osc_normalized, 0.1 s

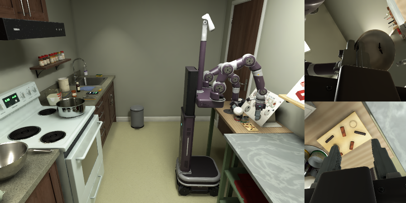R 382 -266 133, 1 0 -100, -39 -92 0, 54. L 294 -25 105, -36 -92 13, 66 -35 -67, 5. Base. Camera -459 -1726 808, -2 94 -35, 100 2 0

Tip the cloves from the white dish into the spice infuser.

[0.000, 0.000, 0.000, 0.000, 0.000, 0.000, -0.15, 0.000, 0.013, -0.005, -0.055, 0.001, -0.001, 0.99, 0.000, 0.000, 0.000]
